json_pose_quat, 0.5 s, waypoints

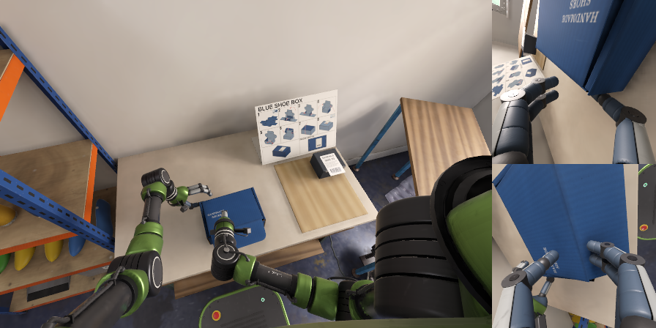R 389 -25 130, 39 -7 -92, -90 17 -39, 44, tips 0 -32 146, 12 27 146, -12 31 146. L 554 31 89, -1 -82 -58, -26 56 -79, 46, tips 0 33 146, 12 -31 147, -12 -31 146. Base. Head -16 56. Camera 101 -20 972, 54 -16 -83, -28 -96 0
{"right": {"position": [0.389, -0.025, 0.130], "rotation": [0.131, -0.628, 0.752, -0.153], "gripper": 0.044, "thumb": [0.000, -0.032, 0.146], "index": [0.012, 0.027, 0.146], "middle": [-0.012, 0.031, 0.146]}, "left": {"position": [0.554, 0.031, 0.089], "rotation": [0.062, 0.114, -0.880, 0.456], "gripper": 0.046, "thumb": [0.000, 0.033, 0.146], "index": [0.012, -0.031, 0.147], "middle": [-0.012, -0.031, 0.146]}, "base": [0.000, 0.000, 0.000], "head": [-0.281, 0.977]}

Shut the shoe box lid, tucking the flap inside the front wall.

{"right": {"position": [0.382, -0.021, 0.104], "rotation": [0.056, -0.605, 0.792, -0.067], "gripper": 0.046, "index": [0.012, 0.030, 0.146], "middle": [-0.012, 0.031, 0.147]}, "left": {"rotation": [0.062, 0.115, -0.880, 0.457], "gripper": 0.047, "thumb": [0.000, 0.032, 0.145], "index": [0.012, -0.032, 0.147], "middle": [-0.012, -0.030, 0.147]}, "head": [-0.279, 0.978]}
